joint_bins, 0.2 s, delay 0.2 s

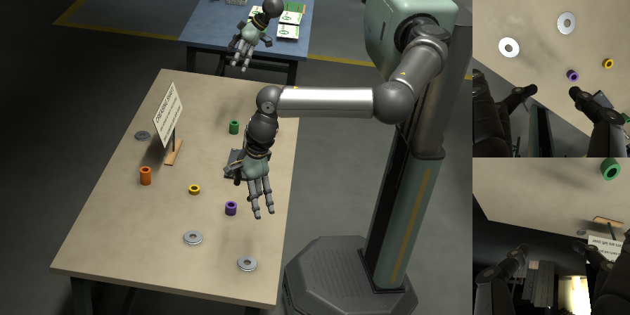R joints 73 66 -75 127 -76 -37 48, 542 -302 1098, 57 -5 -82, -6 99 -10, 64, tips 0 -42 145, 23 102 130, 0 40 147, -23 102 130. L joints 90 60 -99 83 -72 6 -129, 577 406 1038, 11 -15 -98, 45 -87 18, 47, tips 0 36 144, 23 -98 134, 0 -28 145, -23 -98 134. Torso joints 878. Base. Camera 814 1660 2065, -13 -80 -58, -99 11 7

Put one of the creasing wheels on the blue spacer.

129 129 129 127 126 129 121 128 128 128 128 128 128 128 128 128 128 128 128 128 114 122 125 103 134 127 141 133 128 128 128 128 128 128 128 128 128 128 128 128 128 128 128 128
